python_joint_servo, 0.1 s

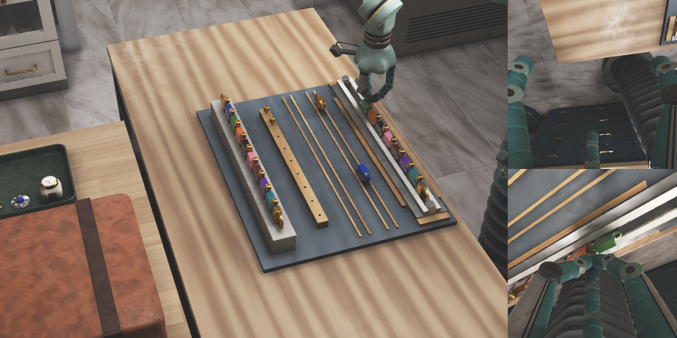R joints 91 86 -95 129 -126 105 3, 322 -411 977, 0 0 -100, -99 -13 0, 0, tips 0 -8 147, 6 3 147, -6 3 147. L joints 112 30 -91 87 -115 124 -75, 519 153 1175, 0 0 -100, 0 -100 0, 142, tips 0 82 147, 71 -41 147, -71 -41 147. Torso joints 410. Base. Camera 1487 592 2136, -46 -57 -67, -77 64 -2
right.servo_j([1.583, 1.502, -1.655, 2.259, -2.197, 1.828, 0.049])
right.gripper.move(0.000)
right.move_thumb(0.000, -0.008, 0.147)
right.move_index(0.006, 0.003, 0.147)
right.move_middle(-0.006, 0.003, 0.147)
left.servo_j([1.948, 0.519, -1.597, 1.520, -2.009, 2.170, -1.304])
left.gripper.move(0.142)
left.move_thumb(0.000, 0.082, 0.147)
left.move_index(0.071, -0.041, 0.147)
left.move_middle(-0.071, -0.041, 0.147)
torso.move(0.410)
base.move(0.000, 0.000, 0.000)

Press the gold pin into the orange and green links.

right.servo_j([1.531, 1.495, -1.682, 2.246, -2.210, 1.747, 0.085])
right.move_thumb(0.000, 0.000, 0.144)
right.move_index(-0.004, -0.002, 0.142)
right.move_middle(0.004, -0.002, 0.142)
left.servo_j([1.947, 0.515, -1.598, 1.514, -2.009, 2.170, -1.307])
